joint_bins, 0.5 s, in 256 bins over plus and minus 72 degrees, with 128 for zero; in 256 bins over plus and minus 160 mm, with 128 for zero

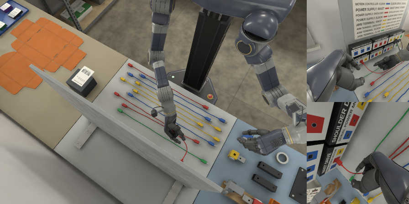R joints -18 25 -22 84 19 -60 130, 517 163 100, 28 94 -17, 39 -28 -88, 12, tips 15 28 124, 15 67 126, 7 43 73, -10 40 66, -21 39 59. L joints 76 52 -32 90 93 -103 -5, 417 364 277, -2 -62 -79, -96 24 -17, 12, tips 15 -28 124, 16 -65 125, 6 -44 74, -10 -40 66, -22 -39 60. Torso joints 530. Base. Camera 739 180 1056, -31 -23 -92, -54 84 -3

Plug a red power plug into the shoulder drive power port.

132 130 117 130 122 127 88 33 128 128 128 128 128 128 128 128 128 128 128 128 128 128 128 128 128 128 128 128 128 128 31 128 128 128 128 128 128 128 128 128 128 128 128 128 128 128 128 128 128 128
